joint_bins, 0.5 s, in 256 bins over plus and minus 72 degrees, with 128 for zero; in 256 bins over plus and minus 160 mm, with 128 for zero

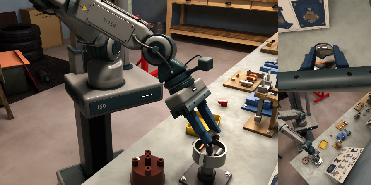R joints 56 51 73 106 -71 29 -155, 672 7 142, 58 27 -77, 41 -91 -1, 37. Torso joints 472. Camera 1053 -388 490, -79 44 -42, 48 88 0

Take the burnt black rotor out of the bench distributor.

121 103 115 146 109 117 181 23 128
